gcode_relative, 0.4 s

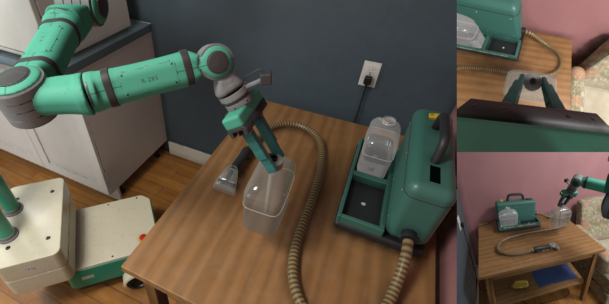R 436 -569 1004, 42 -38 -82, -67 -74 0, 46. Camera 136 -1090 1535, 25 72 -65, 95 -32 1

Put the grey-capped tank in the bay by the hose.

G91 G1 X96.3 Y-2.4 Z1.4 A-0.3 B-0.1 C-1.2 S36.3
